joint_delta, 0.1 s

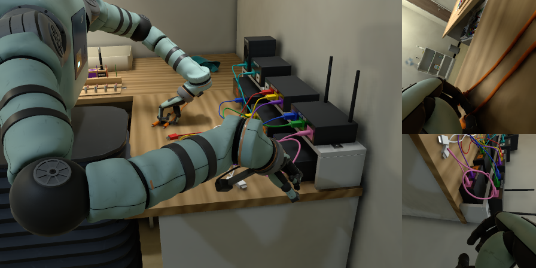R joints 18 67 -22 110 70 -45 -31, 512 -330 121, 56 -26 -79, 42 91 0, 8, tips 14 25 91, 15 54 92, 5 37 63. L joints 48 65 -74 95 140 -114 -125, 291 314 -2, -17 -27 -95, 97 -24 -11, 0, tips 14 -31 89, 17 -44 90, 5 -36 58. Torso joints 266. Base. Camera 252 -894 531, 12 90 -43, 99 -14 -2

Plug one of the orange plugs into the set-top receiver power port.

R500500500500500499500501t500499500i500500500m500499500 L505509500512509497505500t503488495i501510494m500500497 B500500500
